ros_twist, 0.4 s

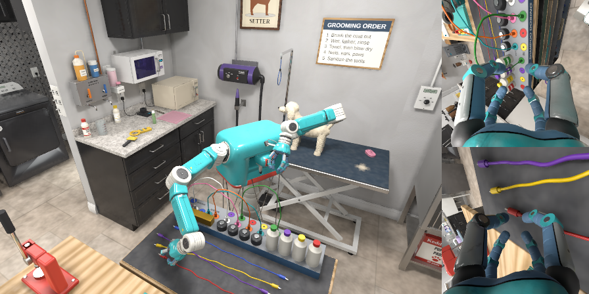R 335 -673 957, -58 -34 -74, 81 -33 -48, 32, tips 0 -22 123, 23 0 123, 0 23 123, -22 0 123. L 323 -93 1211, 28 -53 -80, -88 18 -43, 44, tips 0 29 123, 29 0 123, 0 -29 123, -29 0 123. Base. Camera 1127 -845 1923, -77 42 -48, 49 87 -1

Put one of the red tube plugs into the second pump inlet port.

right_twist: {linear: {x: -0.050, y: -0.031, z: -0.032}, angular: {x: 0.00, y: -0.01, z: 0.01}}
right_gripper: {position: 0.032}
right_thumb: {thumb_x: 0.000, thumb_y: 0.000, thumb_z: 0.000}
right_index: {index_x: 0.000, index_y: 0.000, index_z: 0.000}
right_middle: {middle_x: 0.000, middle_y: 0.000, middle_z: 0.000}
right_ring: {ring_x: 0.000, ring_y: 0.000, ring_z: 0.000}
left_twist: {linear: {x: 0.000, y: 0.000, z: 0.000}, angular: {x: 0.00, y: 0.00, z: 0.00}}
left_gripper: {position: 0.044}
left_thumb: {thumb_x: 0.000, thumb_y: 0.000, thumb_z: 0.000}
left_index: {index_x: 0.000, index_y: 0.000, index_z: 0.000}
left_middle: {middle_x: 0.000, middle_y: 0.000, middle_z: 0.000}
left_ring: {ring_x: 0.000, ring_y: 0.000, ring_z: 0.000}
cmd_vel: {linear: {x: 0.000, y: 0.000}, angular: {z: 0.000}}
